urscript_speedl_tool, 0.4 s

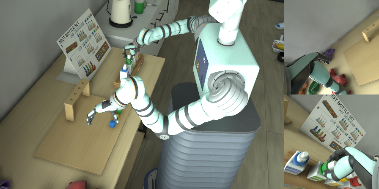R -3 990 1432, 0 100 -1, -82 1 58, 22, tips 13 21 104, 20 55 105, 5 56 105. L -81 822 774, 0 100 0, 100 0 2, 81, tips 13 10 103, 18 -89 104, 3 -89 105. Base. Camera 1926, 5 66 75, 100 -7 0

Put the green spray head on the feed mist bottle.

speedl(in_tool([0.001, 0.004, -0.001, -0.01, 0.00, 1.52]), a=5) # right
rq_move(231) # right
set_thumb([0.000, 0.000, 0.000]) # right
set_index([0.000, 0.000, 0.000]) # right
set_middle([0.000, 0.000, 0.000]) # right
speedl(in_tool([-0.001, -0.002, 0.001, 0.00, 0.00, 0.00]), a=5) # left
rq_move(0) # left
set_thumb([0.000, 0.000, 0.000]) # left
set_index([0.000, 0.000, 0.000]) # left
set_middle([0.000, 0.000, 0.000]) # left
set_base([0.000, 0.000, 0.000])
